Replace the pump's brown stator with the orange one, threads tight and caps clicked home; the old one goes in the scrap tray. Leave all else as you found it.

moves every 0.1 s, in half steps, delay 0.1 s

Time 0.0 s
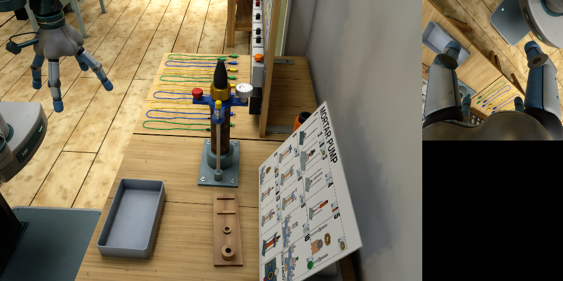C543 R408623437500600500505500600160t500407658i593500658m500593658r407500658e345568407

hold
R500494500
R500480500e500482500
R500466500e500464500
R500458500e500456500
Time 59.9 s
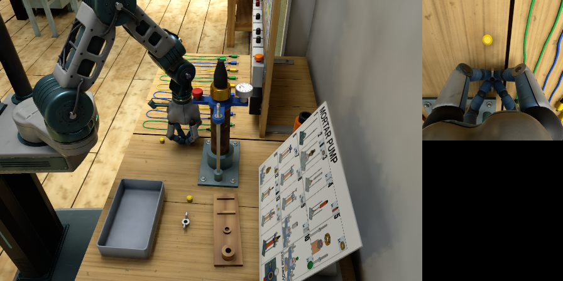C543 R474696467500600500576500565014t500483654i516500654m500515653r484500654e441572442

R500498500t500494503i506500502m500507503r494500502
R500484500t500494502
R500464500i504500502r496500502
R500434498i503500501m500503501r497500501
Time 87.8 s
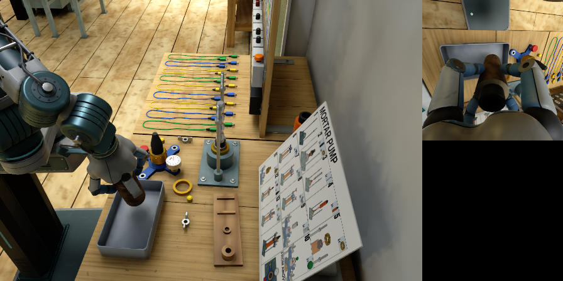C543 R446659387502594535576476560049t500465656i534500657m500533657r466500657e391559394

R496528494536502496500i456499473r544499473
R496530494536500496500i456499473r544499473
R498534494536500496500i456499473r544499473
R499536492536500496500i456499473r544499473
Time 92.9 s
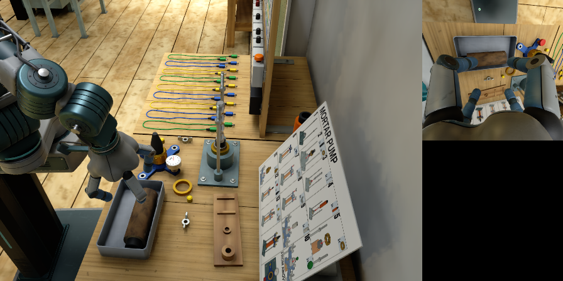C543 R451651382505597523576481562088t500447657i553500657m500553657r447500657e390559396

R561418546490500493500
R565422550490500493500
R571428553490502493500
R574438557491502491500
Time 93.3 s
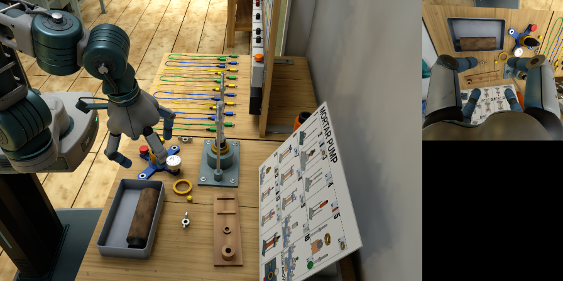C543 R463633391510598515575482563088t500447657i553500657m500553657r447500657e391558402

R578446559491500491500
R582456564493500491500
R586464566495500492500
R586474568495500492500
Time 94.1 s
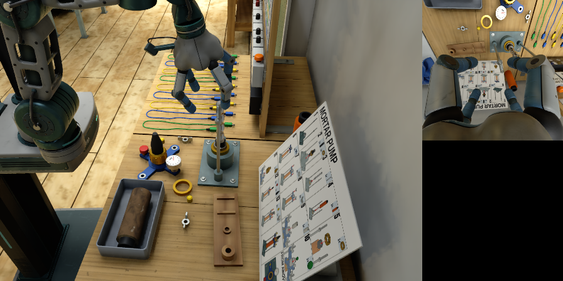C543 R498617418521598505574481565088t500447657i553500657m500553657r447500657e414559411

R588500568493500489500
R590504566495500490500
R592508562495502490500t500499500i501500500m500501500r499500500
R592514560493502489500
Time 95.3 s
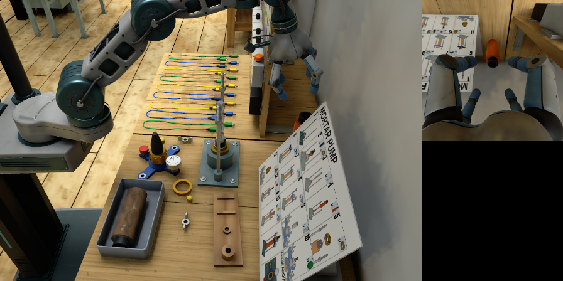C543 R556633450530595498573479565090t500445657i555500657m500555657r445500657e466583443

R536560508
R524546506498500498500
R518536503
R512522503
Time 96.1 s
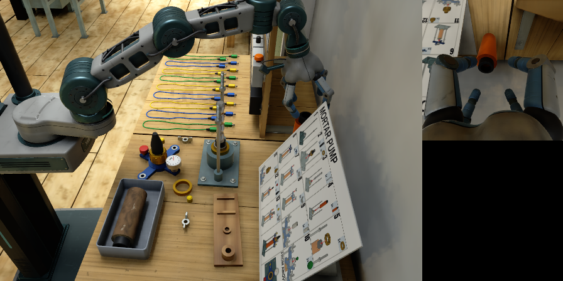C543 R566649452531595496572479565091t500445657i555500657m500555657r445500657e474594447

R496526498
R496536498498500500500
R496540498
R498542498
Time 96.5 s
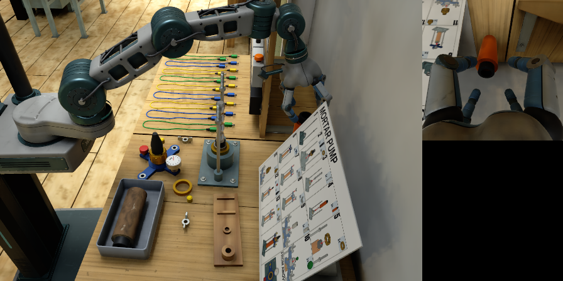C543 R565654452531595496573479566091t500445657i555500657m500555657r445500657e474593446

R499540492498502500500
R499540490496502502500
R499540490496500502500
R499532488496500502500
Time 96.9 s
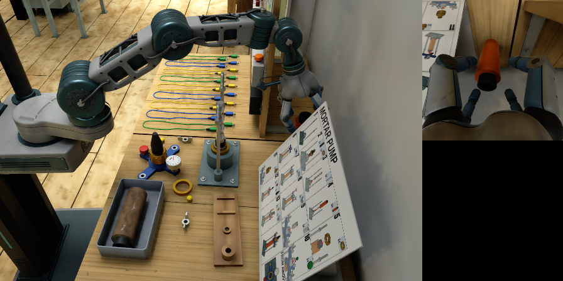C543 R565664451531595493573481565091t500445657i555500657m500555657r445500657e474595445

R499524488
R499518492498500500500
R500514494e500508494
R500508496e500508494
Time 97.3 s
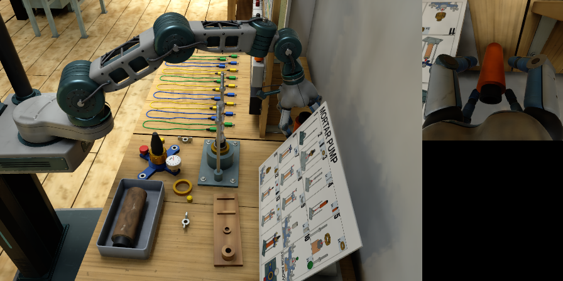C543 R565668449530595492573483566091t500445657i555500657m500555657r445500657e475596445

hold
hold
Rt500505500i495500500m500495500r505500500
hold
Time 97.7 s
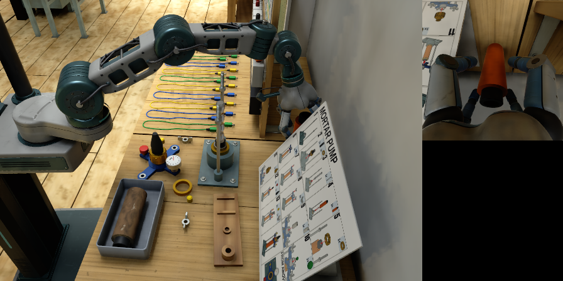C543 R565669448530595491573482566091t500445657i555500657m500555657r445500657e475597444

Rt500505500i495500500
Rt500505500i495500500m500495500r505500500
Rt500505500i495500500
Rt500505500i495500500m500496500r504500500
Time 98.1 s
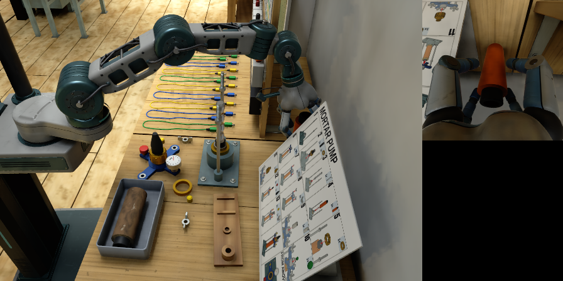C543 R565669448530595491573482566078t500452657i549500657m500549657r451500657e475597444

Rt500505500i495500500m500496500r504500500
Rt500505500i495500500m500496500r504500500
Rt500505500i495500500m500496500r504500500
Rt500504500i495500500m500496500r504500500
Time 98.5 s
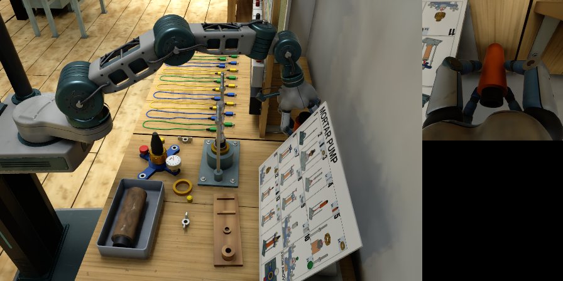C543 R565669448530595491573482566068t500457657i544500657m500545657r455500657e475597444

Rt500504500i495500500m500496500r504500500
Rt500504500i495500500m500496500r504500500
Rt500504500i495500500m500496500r504500500
Rt500504500i501500500m500496500r504500500
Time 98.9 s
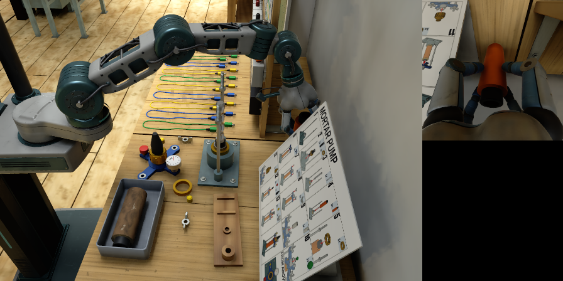C543 R565669448530595491573483566057t500463657i538500658m500540657r460500657e475597444

Rt500499500i501500500m500496500r504500500
Rm500496501r504500501
Rm500501501r504500501
Rt500504499i494500499m500495499r504500499
Rt500513496i481500494m500482493r517500493
Rt500520492i469500487m500470486r528500486
Rt500521491i466500484m500467484r532500484
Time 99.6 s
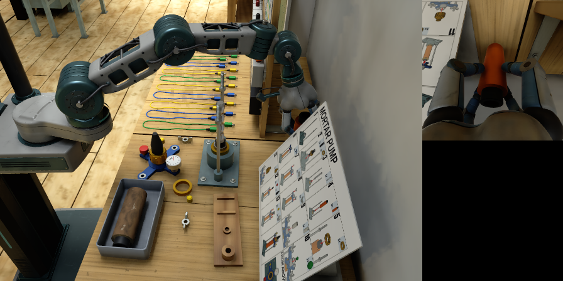C543 R565670448530595492573483566050t500466656i537500657m500535657r466500657e475598444

Rm500468485
R500498500
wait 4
R500496500
hold
hold
R500486502
R498472506
R495454510
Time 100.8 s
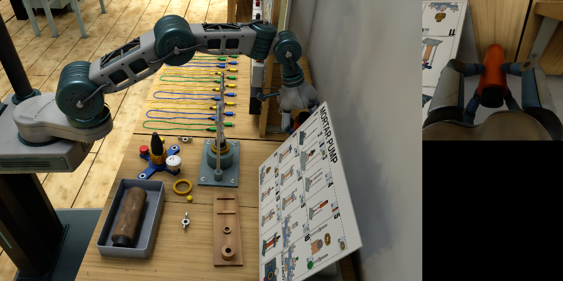C543 R565669448530595492573483566049t500466656i537500657m500534657r467500657e475597444

R491442511
R487432509
R481430509
R474422504
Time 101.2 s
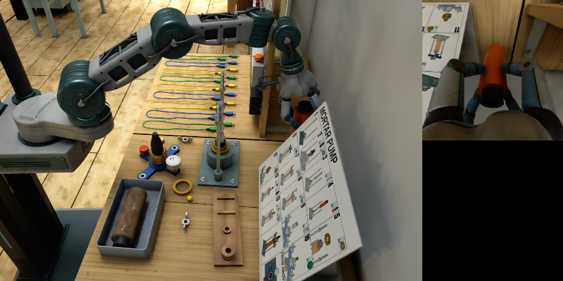C543 R563657450530595491573483566049t500466656i537500657m500534657r467500657e472591446

R466414504
R460404499
R454404497
R448406492500502500500
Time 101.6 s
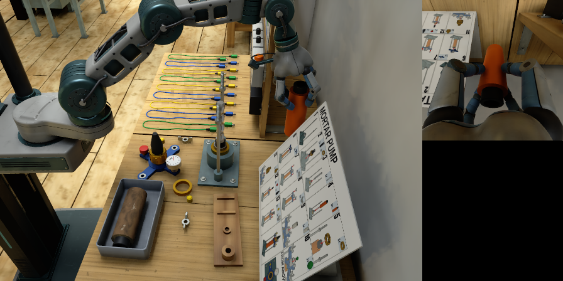C543 R557642451530595492573482566049t500466656i537500657m500534657r467500657e467584446

R443408490
R439410488500504500500
R437416488
R445434490500504502500r530500486
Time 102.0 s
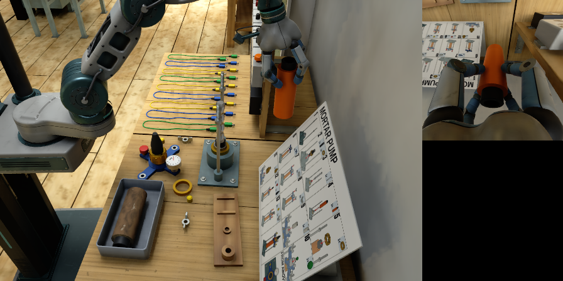C543 R546623449531595492574482565049t500466656i537500657m500534657r467500657e457573447

R455450491498504502500
R460460493498504502500
R456464493e475490538
R453466489498504500500e466488536
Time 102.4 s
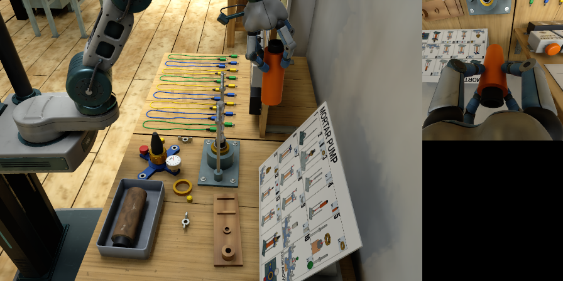C543 R536611447530595491576482563049t500466656i537500657m500534657r467500657e451568454

R449472488e454484531
R444476492e448484523
R437478490498504502500e439480510
R425484483500506502500e413470488
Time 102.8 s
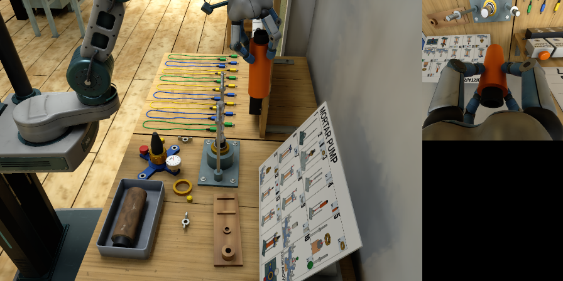C543 R526605446531595490576482562049t500466656i537500657m500534657r467500657e443564459

R417494484500506502500e396472473
R413504484e400480471
R431504489500502500500e421490481
R450502493e449498490
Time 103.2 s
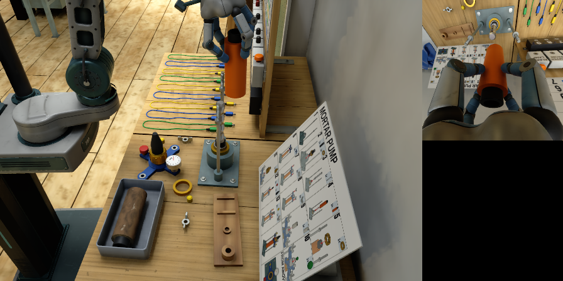C543 R508604442530595489579482559049t500466656i537500657m500534657r467500657e420558454

R472500496
hold
hold
hold
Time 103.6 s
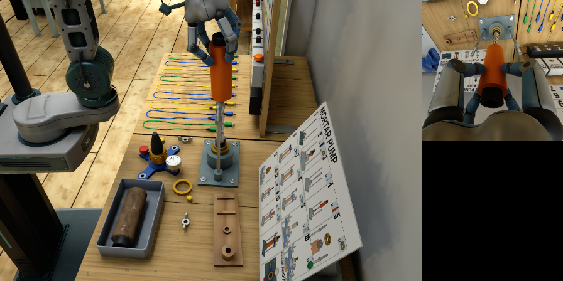C543 R503605442530595489579482559049t500466656i537500657m500534657r467500657e416558453

R498496500502500504500
R496500500502500506500
R498512500
R498522500
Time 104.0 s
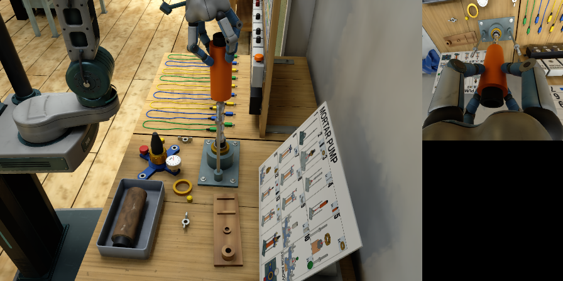C543 R503606442527596490579484559049t500466656i537500657m500534657r467500657e417558454

R496526500
R498526500
R498530500
R498538500
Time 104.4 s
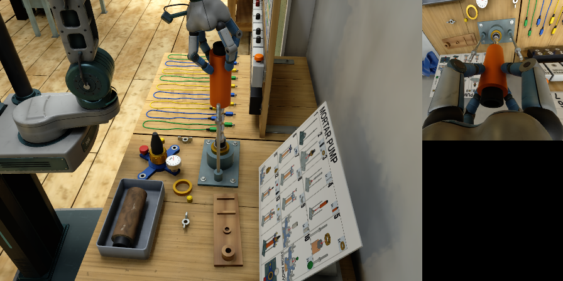C543 R503612442527596489579484559049t500466656i537500657m500534657r467500657e415558451

R498548500
R498558500
R496562500
R496562500
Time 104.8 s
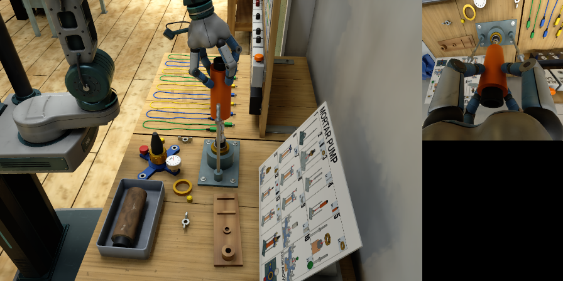C543 R503625442527596489579484559049t500466656i537500657m500534657r467500657e414558449

R498562500
R498562500
R498562500
R496558500
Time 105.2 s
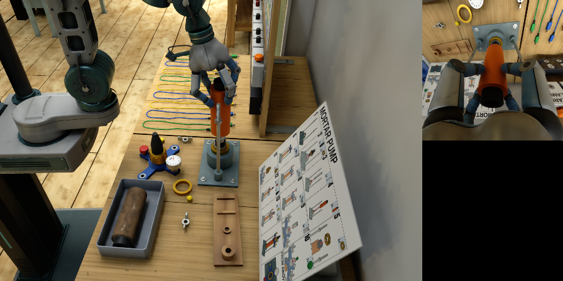C543 R503640442527596489579484559049t500466656i537500657m500534657r467500657e417558449

R496544500
R498528500
R498518500
R498514500i467501484m499469485r529501486
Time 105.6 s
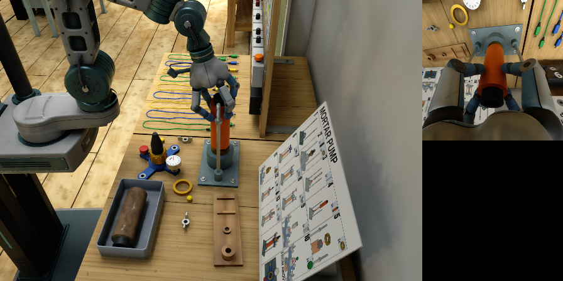C543 R503649442527596490579484559049t500466656i537500657m500534657r467500657e419558449

R498506498
hold
hold
hold
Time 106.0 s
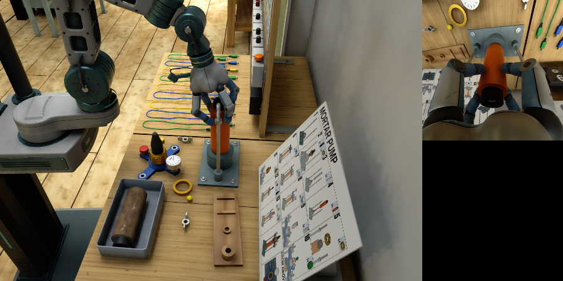C543 R503652442527596490579484559049t500466656i537500657m500534657r467500657e420558448

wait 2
R498496500
Ri466501484m499469485r529501486
hold
Ri466501484m499469485r529501486
Ri466501484m499469485r529501486
R498500500t500515494i474501489m499476490r522501491
Rt500505498i491500497m500492497r508500497
Rt500499500i501500500m500501500r499500500
Rt500497500i503500500m500503500r497500500
Rt500495500i505500500m500505500r495500500
Rt500491500i508500500m500509500r490500500
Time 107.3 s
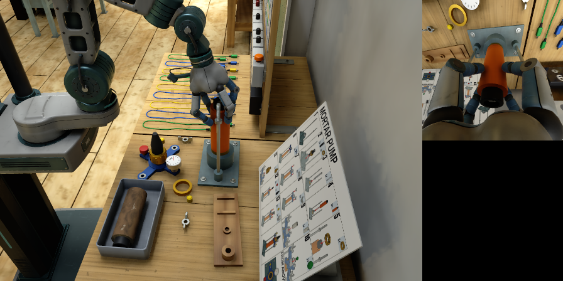C543 R503652442527596490579484559057t500462656i540500657m500538657r463500657e420558448

Rt500493501i506500500m500508500
Ri503500500m500505500
hold
Rt500499500
hold
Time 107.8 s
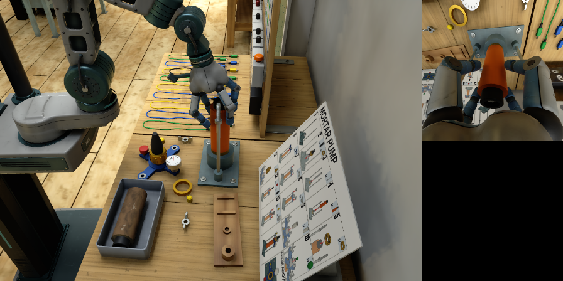C543 R502652442527596490579484559072t500455657i546500657m500546657r454500657e420558448

hold
R500484500
R500464500
R502436500502500502500
R502418500502500506500
